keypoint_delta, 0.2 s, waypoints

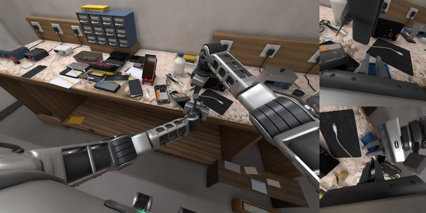R 183 400 449, 0 100 10, -58 8 -81, 12. L 214 481 453, 40 34 85, 90 0 -43, 19. Camera 508, 0 75 66, 100 0 0

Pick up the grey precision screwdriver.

R499499499494501493508500512 L501500500481499509515499492
